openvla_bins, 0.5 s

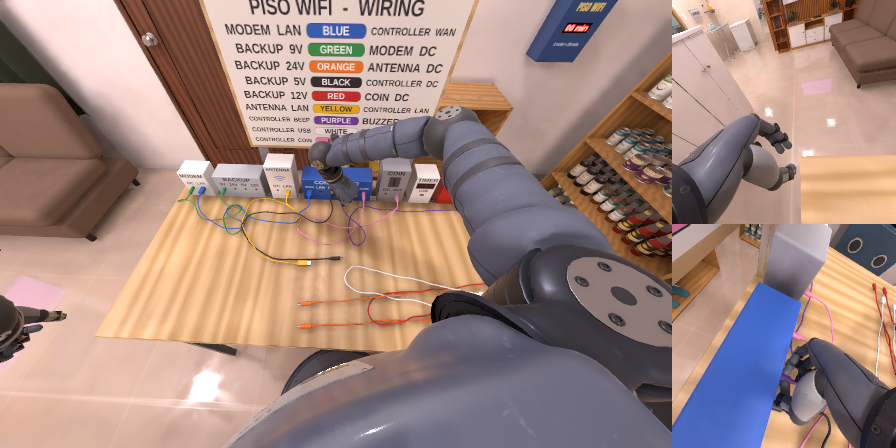R 17 -91 791, -25 38 89, 94 31 13, 0, tips 16 37 105, 19 56 108, 6 45 63, -10 43 56, -22 42 51. L -549 182 422, -12 27 95, 94 -27 19, 22, tips 14 -28 124, 23 -65 125, 7 -66 125, -10 -40 66, -22 -39 59. Base. Head -26 54. Camera 624, 0 -59 -81

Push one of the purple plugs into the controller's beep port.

128 127 128 128 128 128 0 127 128 127 128 128 129 128 128 128 128 128 128 128 128 128 128 128 128 128 128 128 60 128 128 128 128 128 128 128 128 128 128 128 128 128 128 128 128 128 128 128 128
